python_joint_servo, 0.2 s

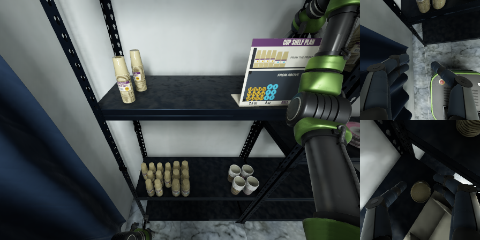R joints 23 94 58 25 -107 123, 731 -482 1474, 33 -39 -86, -76 -64 0, 55, tips 0 -37 146, 12 35 146, -12 36 146. L joints -4 -35 119 26 -67 67, 331 196 707, 47 23 -85, -12 -94 -32, 44, tips 0 31 145, 12 -30 147, -12 -30 147. Torso joints 579. Base. Head 0 38. Camera 120 -1 1597, 79 0 -62, 0 -100 0
right.servo_j([0.400, 1.637, 1.020, 0.428, -1.860, 2.142])
right.gripper.move(0.055)
right.move_thumb(0.000, -0.037, 0.146)
right.move_index(0.012, 0.035, 0.146)
right.move_middle(-0.012, 0.036, 0.146)
left.servo_j([-0.064, -0.608, 2.081, 0.459, -1.167, 1.167])
left.gripper.move(0.044)
left.move_thumb(0.000, 0.031, 0.145)
left.move_index(0.012, -0.030, 0.147)
left.move_middle(-0.012, -0.030, 0.147)
torso.move(0.579)
base.move(0.000, 0.000, 0.000)
head.move(-0.001, 0.663)

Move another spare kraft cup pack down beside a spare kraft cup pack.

right.servo_j([0.390, 1.613, 1.082, 0.426, -1.896, 2.165])
right.gripper.move(0.046)
right.move_thumb(0.000, -0.032, 0.146)
right.move_index(0.012, 0.031, 0.146)
right.move_middle(-0.012, 0.031, 0.146)
left.gripper.move(0.045)
